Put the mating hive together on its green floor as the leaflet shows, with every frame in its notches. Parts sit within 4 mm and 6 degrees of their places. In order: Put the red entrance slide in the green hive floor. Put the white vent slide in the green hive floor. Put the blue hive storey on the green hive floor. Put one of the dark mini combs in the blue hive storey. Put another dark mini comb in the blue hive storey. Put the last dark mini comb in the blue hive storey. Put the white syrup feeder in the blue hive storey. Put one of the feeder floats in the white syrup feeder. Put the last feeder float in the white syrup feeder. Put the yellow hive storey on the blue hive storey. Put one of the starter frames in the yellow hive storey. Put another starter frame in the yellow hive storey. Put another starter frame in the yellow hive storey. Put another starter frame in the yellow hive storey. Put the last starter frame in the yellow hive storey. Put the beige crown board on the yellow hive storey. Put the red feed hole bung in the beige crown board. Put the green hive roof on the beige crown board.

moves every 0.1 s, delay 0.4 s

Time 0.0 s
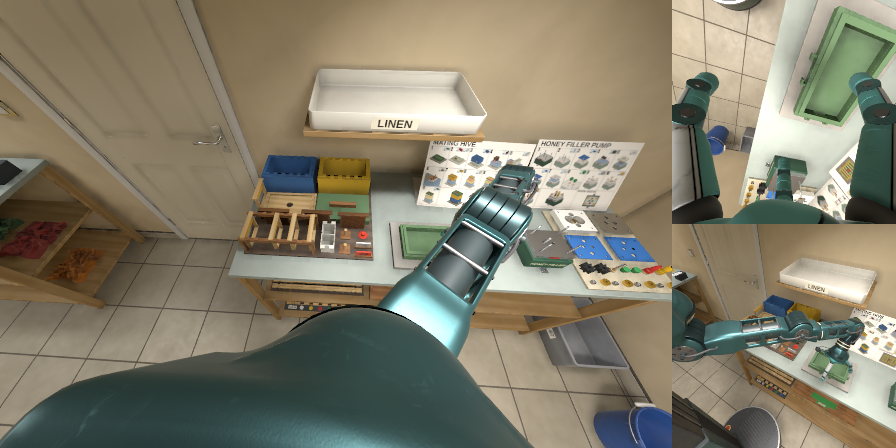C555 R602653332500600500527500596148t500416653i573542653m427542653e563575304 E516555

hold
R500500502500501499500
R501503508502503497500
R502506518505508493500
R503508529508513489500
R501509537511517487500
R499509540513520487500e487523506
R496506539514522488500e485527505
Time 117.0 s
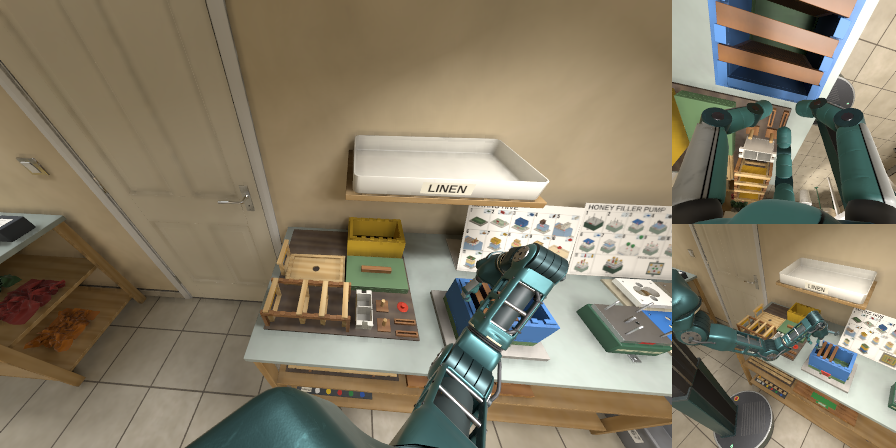C542 R600646334493600500467498406031t500476653i521512652m480512653e558624279 E555542

R501500499 B500500420
B500500419
B500500421
B500500425
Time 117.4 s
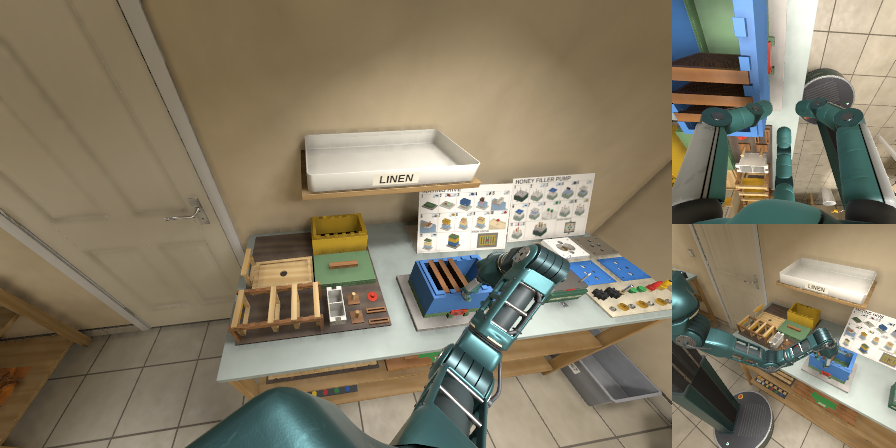C542 R600646334493600500467498406031t500476653i521512652m480512653e558624279 E555542

B500500430
B500500437
R499500501 B500500445
B500500455
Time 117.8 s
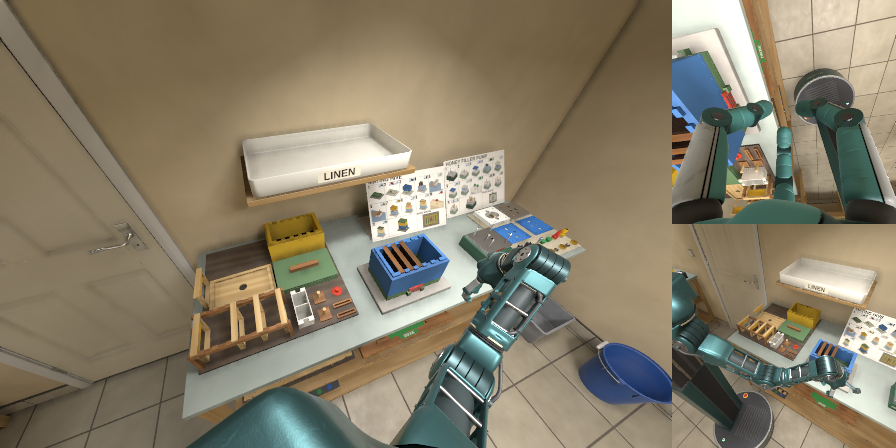C542 R600646334492600500467498406031t500476653i521512652m480512653e558624279 E555542

B500500465
R499500501 B500500476
B500500487
R498500501 B496500497
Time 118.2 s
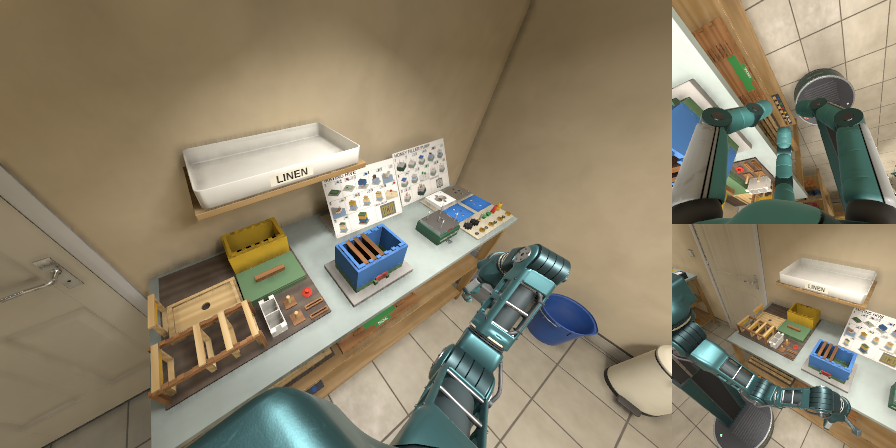C542 R600646334492600500467498406031t500476653i521512652m480512653e558624279 E555542

B486500503
B471500506
B457500507
B446500509
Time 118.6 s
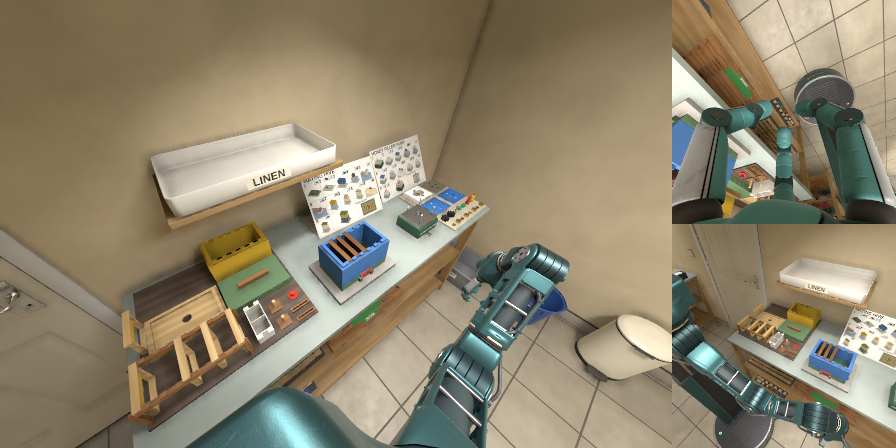C542 R600646334492600500467498406031t500476653i521512652m480512653e558624280 E555542

B441499510
B441499510
B447500508
B457500505
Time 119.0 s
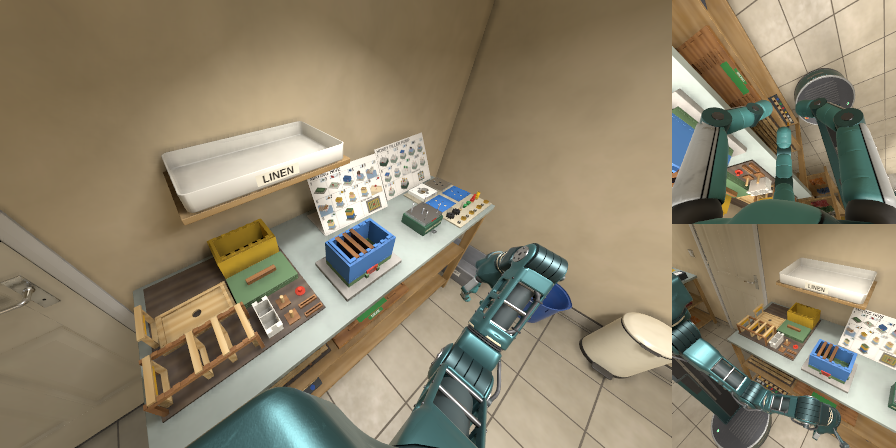C542 R599647334492600500467497406031t500476653i521512652m480512653e556624278 E555542

B470500505
B485500504
hold
R504502503500500501500
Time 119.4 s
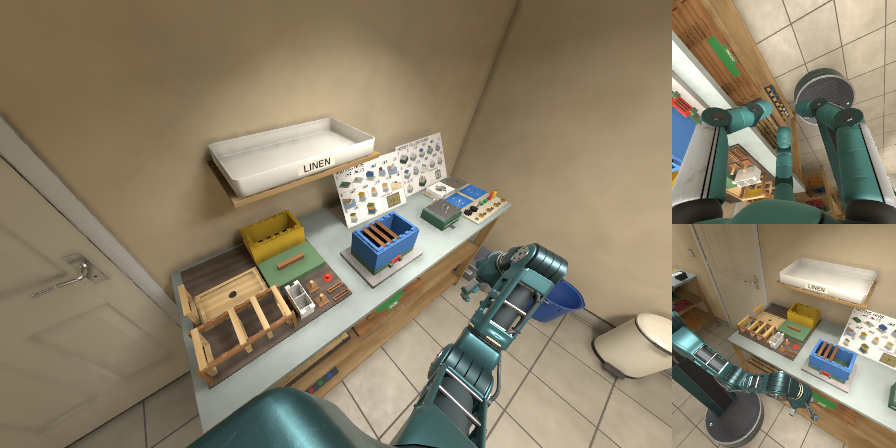C542 R600646335493600500467498406031t500476653i521512652m480512653e557624279 E555542

R503502502
hold
hold
hold
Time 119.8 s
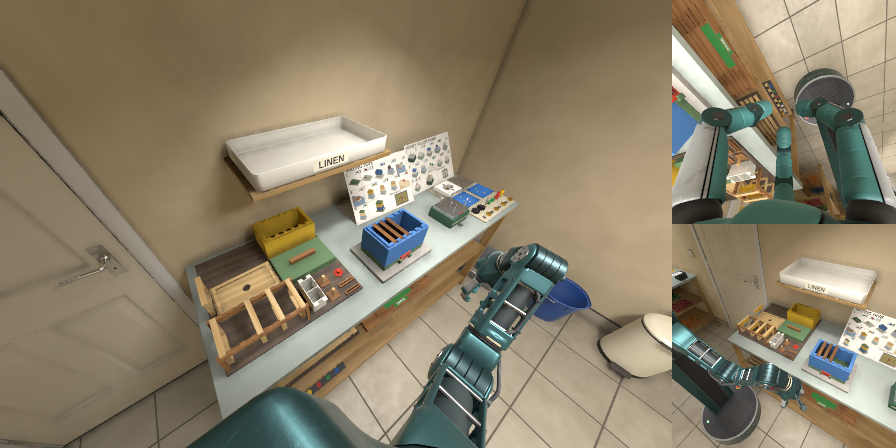C542 R600646335493600500467498406031t500476653i521512652m480512653e559624280 E555542

hold
hold
hold
hold
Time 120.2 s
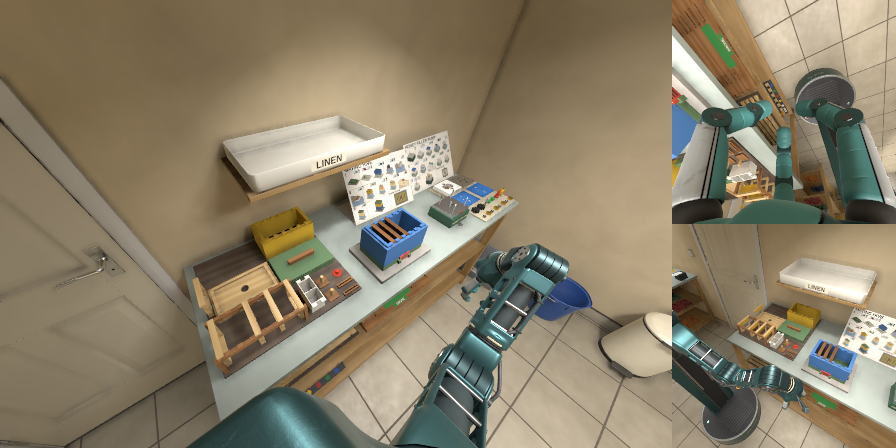C542 R599646334492600500467498406031t500476653i521512652m480512653e558624280 E555542

R488501501500498500500t500504500i497498500m504498500
R476503504500495499500t500505500i496498500m505497500
R463506508501492499500t500505500m505497500
R454508511501490499500t500505500i496498500m505497500
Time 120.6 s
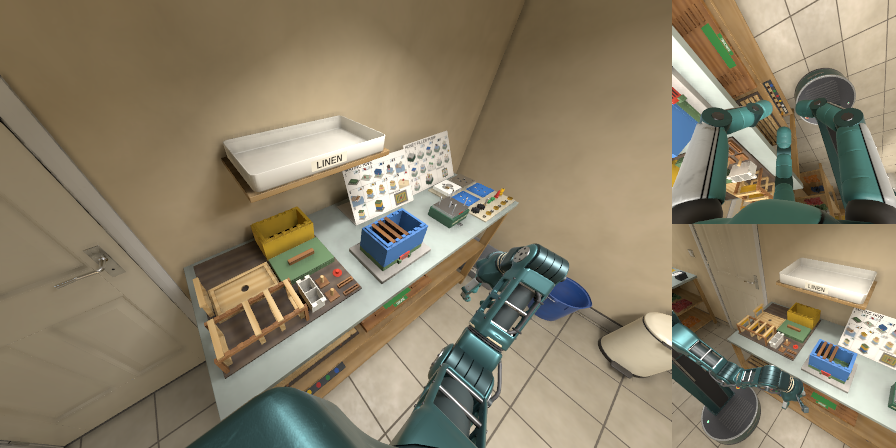C542 R599646334492600500467498406031t500476653i521512652m480512653e558624279 E555542

R449508512501488499500t500504500i496498500
R448508511500488500500t500501500i499499500m502499499
R447508511500488500500t500504498i494497498m506496497
R447509511501488499500t500501500i498499500m501500500
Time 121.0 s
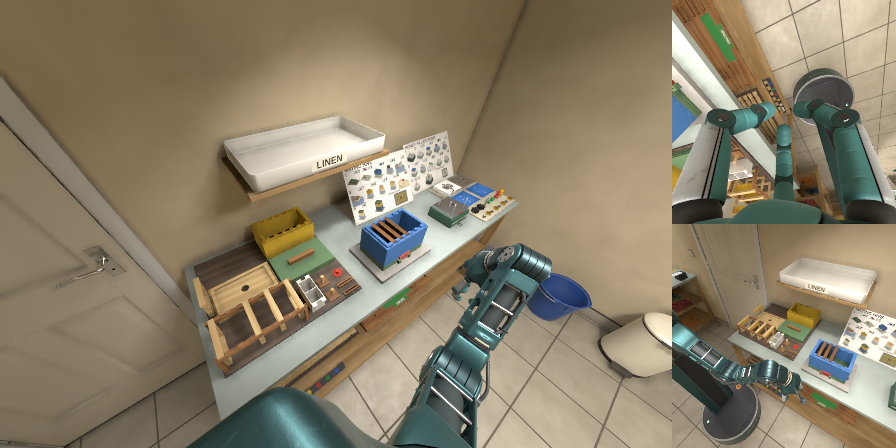C542 R591647336493600501474499404023t500480653i518510652m484510653e553628280 E555542

R447509511501488499500
R448509511500488500500
R448508511500489500500
R448508511501489500500
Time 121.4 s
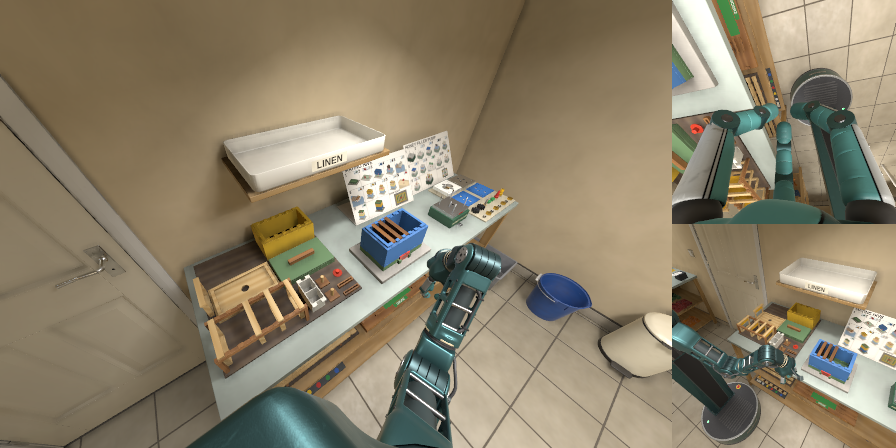C542 R569651341494600500491500400015t500484652i515508652m487507652e541634280 E555542

R448509511501488500500
R448508511500488499500
R447508511500488499500
R447509511501488500500
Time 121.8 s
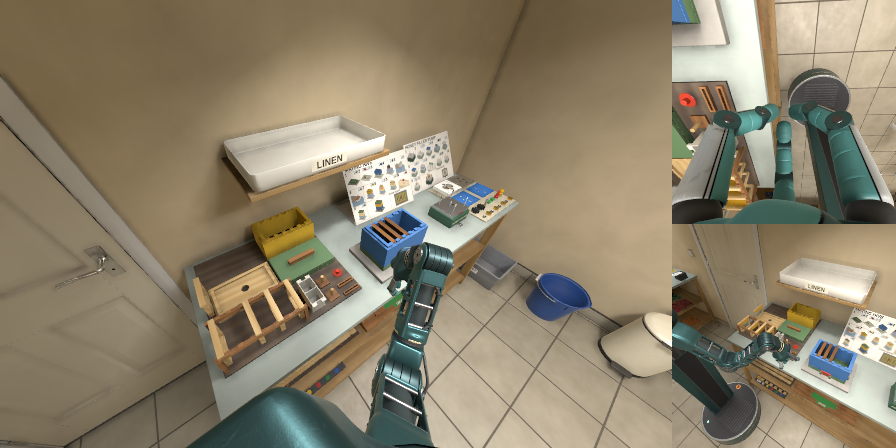C542 R546655345496600500508500400013t500485652i513508652m488507653e530638280 E555542

R447509511501488500500
R448508511500489500500
R448508511500489499500
R448508511501488499500
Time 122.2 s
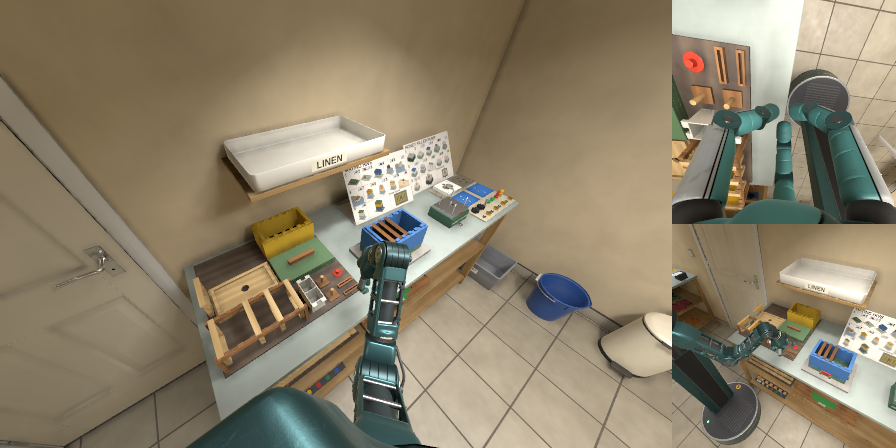C542 R523658350498600500526500403013t500485653i513508652m488507653e520640281 E555542

R449508511501488500500
R452509510500489500500
R462515508500492500500
R473520506501494500500
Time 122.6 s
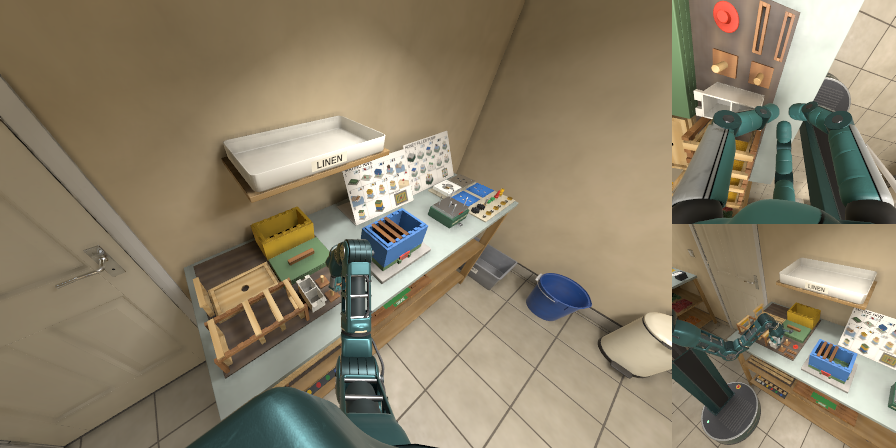C542 R501662354499600500542500409013t500485653i513508652m488507653e510639282 E555542

R485522503
R494521500
R499513500
hold
